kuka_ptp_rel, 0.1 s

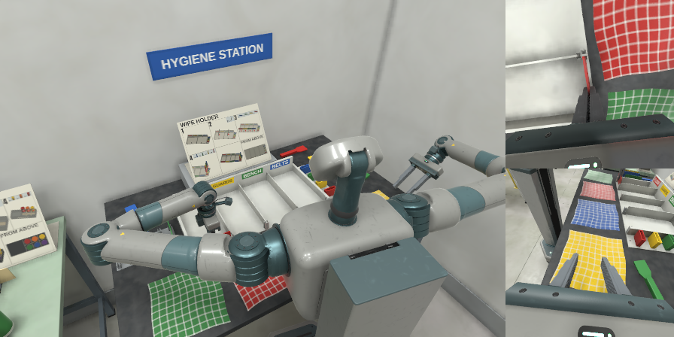R joints 70 93 -82 89 -41 93 -108, 377 -533 122, -13 76 -64, 99 17 0, 54. L joints 81 66 -88 138 -97 89 -8, 410 310 52, 0 0 -100, -98 -18 0, 3. Torso joints 665. Base. Camera -376 334 982, 78 -20 -60, -28 -96 -4

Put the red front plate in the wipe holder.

L: PTP_REL {A1 -0.63, A2 -0.03, A3 -0.25, A4 -0.18, A5 -0.77, A6 -0.39, A7 -0.10}
L: GRIP(0.0)
